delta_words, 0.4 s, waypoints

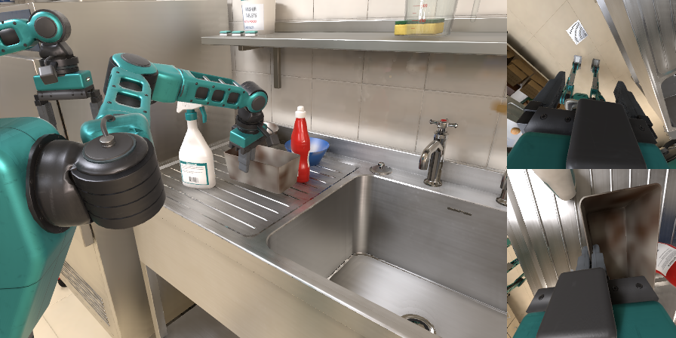R -38 387 905, -12 96 26, 63 -12 77, 7. L -388 218 734, 0 100 0, 100 0 4, 94. Camera 755, -2 40 92, 100 4 0

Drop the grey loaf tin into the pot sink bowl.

R right 117 up 11 near 96 cw 5 close 7 L right 0
